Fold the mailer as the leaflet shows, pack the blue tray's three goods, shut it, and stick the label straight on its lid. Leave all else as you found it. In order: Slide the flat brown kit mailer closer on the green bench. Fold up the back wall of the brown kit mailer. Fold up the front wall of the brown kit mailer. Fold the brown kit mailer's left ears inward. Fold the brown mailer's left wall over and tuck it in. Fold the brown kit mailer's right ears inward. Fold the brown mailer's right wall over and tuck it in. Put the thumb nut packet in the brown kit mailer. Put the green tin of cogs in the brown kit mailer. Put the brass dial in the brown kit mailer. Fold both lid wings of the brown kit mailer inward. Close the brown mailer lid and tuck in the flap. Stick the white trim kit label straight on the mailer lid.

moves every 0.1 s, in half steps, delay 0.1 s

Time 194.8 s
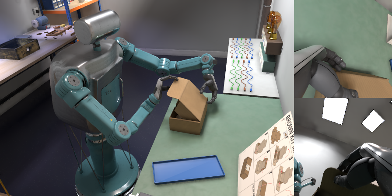C531 R527659543597485517484402506003t515537624i521557625m504555625e453682468 L566682534444531423440421512060t515491624i521416626m504416625e513666602

Rt500505500i500499500
R502502500t501514494i499491496m500496497
R504508499t503529485i498481490m500492494
R506516497t505538476i498474485m501487491
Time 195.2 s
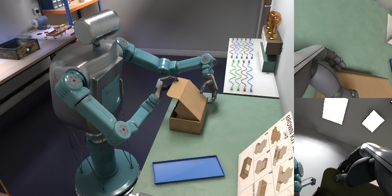C531 R527660543597485517484402506000t516540624i521555625m504552625e453682468 L566682534444531423440421512060t515491624i521416626m504416625e513666602

R507520497500500498500t505536478i498475486m501487493
R511520496
R513520495
R515522493m504486492 Lm500501500
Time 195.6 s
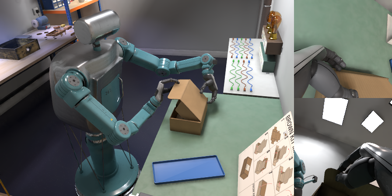C531 R528663542597484517482402506000t514541623i520553624m501553625e453682469 L566682534444531423440421512060t515491624i521416626m504415625e513666602

R517522493
R521522492500500500500t506537479i499478489
R523522492
R523522492 Lm499503500
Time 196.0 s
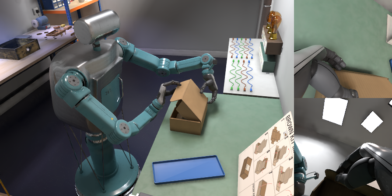C531 R531667541597482517481402506000t514540624i520551624m505555625e454682470 L567682534444531423440421512061t515490624i521416626m505414625e513666602

R517516495
R513512495t507538478i499480489m500482491
Lm498505500
R509508496 Lm498506500
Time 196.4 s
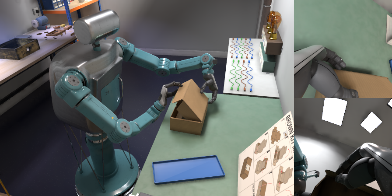C531 R533668540597481517480402506000t514540624i520551624m506556626e454681471 L567682534444531423439421512061t515490624i521416626m505413625e513666602

hold
Lm498507499
Rt508538478m498481490
R511510496t504521491i499490495m499490495 L498502500499500506500m498507499
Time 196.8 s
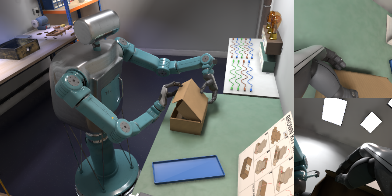C531 R533668540597481517480402506000t514540624i520551624m507556626e454681471 L567682534444531423439421513061t515491624i521416626m505414625e513666602

R513516495500502508500t499500500i500499500m500499500 L498502500500498508500m498507499
R515518495500502510500t500499500i500501500m500501500 L498502498501498508500m498508499
R513518495502502510500t501499500i500501500
R509516496502500510500t501500499i500501499m500500499 L496502499500502502500
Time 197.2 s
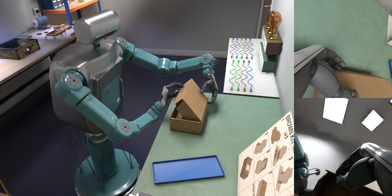C531 R534670540597484516483402506005t513536625i520553625m507560627e454682472 L567682534444529422442419512061t515491624i521416626m504414625e514666602

R504516499502500510500t501500499i500502499m500499498 L496502501500502498500m499508499
R504516499502500512500t502493499i500509500m499504498 L496500501500504498500
R502514500504500511500t502486500i501518501m499509498 L496500501500504498500
R502512500504500511500t502486500i501515501m497510498 L496500499502502498500
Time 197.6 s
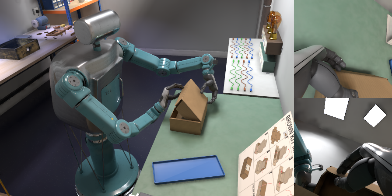C531 R534673540598490516489401504016t514532624i520560624m507567626e453683472 L567682534443530423441421513060t515491624i521416626m504416625e514666602

R500510500505500513500t501492501i501508501 L496500499502502498500
R498510500505500515500t500498501m496502499 L496500501500502498500m500505500
R498510498507500517500t500501500m497498499 L496500501499504496500
R498510498508500521500m497495500
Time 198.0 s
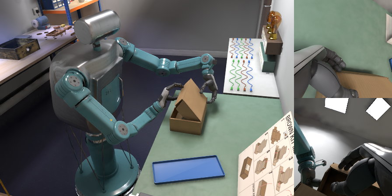C531 R534675540599499516499400500039t515522625i521571625m504580625e451685471 L566682534443532424438423514059t515491624i521416626m504418625e513666603

R498510498508500523500m498493500e488506492 L498500500500502498500m500504500
R498508498506500519500m499492500e493504493 L498500500500502498500m500503500
Rm500492499
Rm500492499
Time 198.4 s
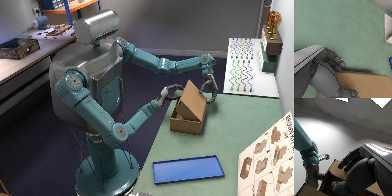C531 R532677541598510517510401496036t515523624i521571625m502576625e449686470 L566682534443532425437424515059t515491624i521416626m504417626e513666603

Rm500493500 Lm500502499
Rm501494500
Lm499502499
hold
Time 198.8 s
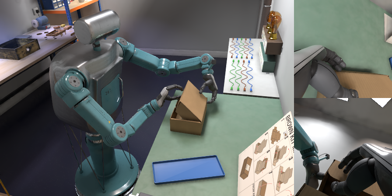C531 R532677541598510517510401496033t515523624i521571625m503570624e449686470 L566682534443532425437424515060t515491624i521416626m505417625e513666603

Rm500498501
R504504499504500509500m500499501 L498502498502500498500m499502500
R500506498508500519500m500500501 L496502499500502492500
R496508499509498527500 L494502501500504488500
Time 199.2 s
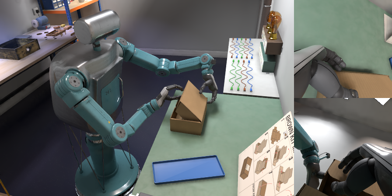C531 R532677541598513517514401494033t515523624i521571625m504570625e448686470 L566682534443534425436425515060t515491624i521416626m504416625e513667603

R495508497510498531500m500500501 L494502501500506488500
R495506497510498533500m500500501 L494504501502504487500
R495506497510498531500m500501501 L494504501501504486500
R494506499512498530500 L494504501499504486500m499502500
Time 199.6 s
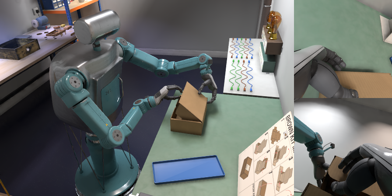C531 R530679541593532520535407488033t515523624i521571625m504570625e444688469 L565682534445540427429432517060t515491624i521416626m504416625e512668605

R493506497512498530500m499502501e495502497 L494504501500504488500
R494508499508498523500 L494502501502504487500
R496514499504500511500m499503500 L494504501502504487500
R498518498 L496504501500504488500
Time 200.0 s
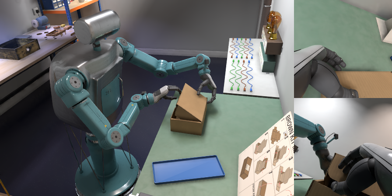C531 R528681541585546524551415483033t515523624i521571625m504570625e443689468 L564683534447545428423439519060t516491624i521416626m504416625e510670607

R498518498 L496504501500504488500
R498518498m500503501 L494504501502504487500m500501500
R498520498 L494504501502504487500
R498520500m499503501 L494504501499504486500t498500500
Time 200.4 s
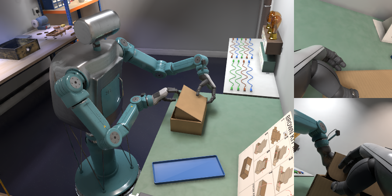C531 R527684541585546524551416482033t515523624i521571625m504571625e441690469 L563683535449550430418447521059t517490624i521416626m504416625e508672608

R498518500m499504501 L496504501499504486500
R498518500 L496506501499504486500t497501500
R496518499 L494506501499504486500
R496514499 L494506501499502486500t496501500m500500499
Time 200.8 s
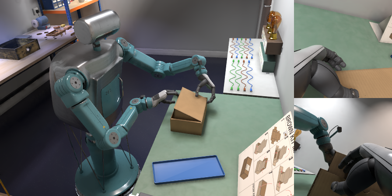C531 R525689542585547524551416482034t515523624i521571625m504572625e439692469 L563684535453555431413457524059t517490624i521416626m504416625e506674611

R498508500 L494506501501502486500
R498504500 L494508501501504484500t495501500
R496500501m500504502 L494510499498504480500m500499501
R492496501500496500500 L494510499498504478500t494501500
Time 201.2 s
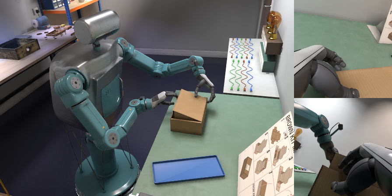C531 R524690542585547524551416482033t515523624i521571625m504571625e438692470 L562684535458559431410466525059t518490625i521416626m504416624e505675612

R486494503500488500500m500505502e503492475 L496512501498502476500t493501500
R484490493500482500500m500506501 L496512501497502474500
R483486477500480500500 L496510501497502474500t493501499
R484484466500482500500m500498499 L494508501497502474500
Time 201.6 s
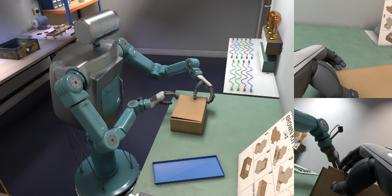C531 R521688541582547533553416488036t515523624i521571625m504576626e438690461 L562686535469565431405484528061t514492625i521416626m504415626e499679616

R485484462500482500500m500496499 L494510501497500474500
R487486462500480500500m500496499 L496510501496500478500
R487486462500480500500 L496514501497500486500t495499500
R490490469500486500500 L498516498
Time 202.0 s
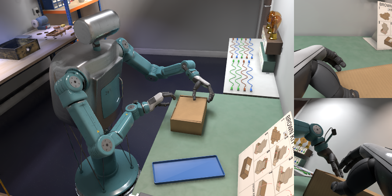C531 R517685534577547542554416494034t515523624i521571625m504572625e435686451 L561686535478567429404498528062t517492624i521416626m504415626e496682618

R497494484500492500500m500499500 Lt493498500
Re504492491 Lt492498500
L497514494502500498500t491498500
R500502500
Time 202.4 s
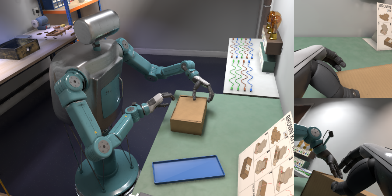C531 R516684532575547546554416497034t515523624i521571625m504571625e434683445 L561686536478567429404499528061t518492625i521416626m504415626e495682618

Lt490497499
hold
L499514496502500500500t489497499
L505510493504500509500
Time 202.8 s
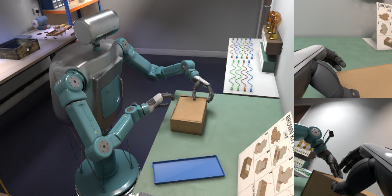C531 R516684532575547546554416497034t515523624i521571625m504571625e434683445 L561686536478567429404498528061t517491624i521416626m504415626e495682618

L513500493504498520500
L518484497503498518500t490496499
L519464503502500510500
L514444512t503500501
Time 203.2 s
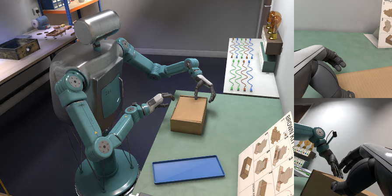C531 R516684531575547546554416497034t515523624i521571625m504571625e434683445 L563684535470566431405486528059t507489623i521416626m504415626e500679616

L506432521t508502501
L482430526t508502501
L462440527
L469466518
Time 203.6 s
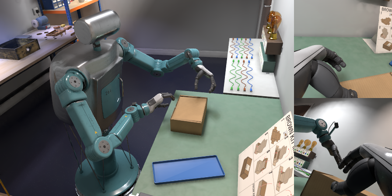C531 R516684532575547546554416497034t515523624i521571625m504571625e434683445 L562670539470566431405486528060t514491625i521416626m504415626e504674617

L487488507
hold
hold
hold
R500494500e480512512 L500494500
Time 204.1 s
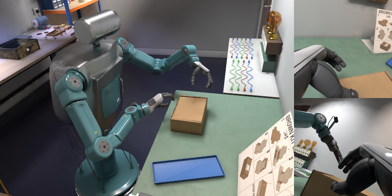C531 R516684531575547546554416497034t515523624i521571625m504571625e434683445 L559667541470566431405486528060t515491625i521416626m504415626e504673620

R500480502e442528539 L500478500e499476504
R498462502e416528564 L498460500e497456505
R498450500500500498500e416514575 L498448502e494446503
R500446498e430498572 L500448500e496444501
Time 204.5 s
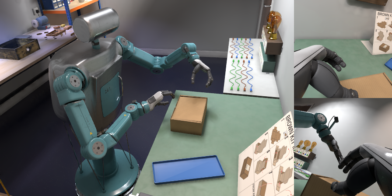C531 R516680532575547546554416497034t515523624i521571625m504571625e425687452 L559662541470566431405486528060t515491625i521416626m504415626e504668621

R502452498e445488567 L502454500e496448499
R502460498e454482561 L502460500e494452499
R500474500e458478561 L502474500e489460498
R500488500500502502500e467486551 Le489476498
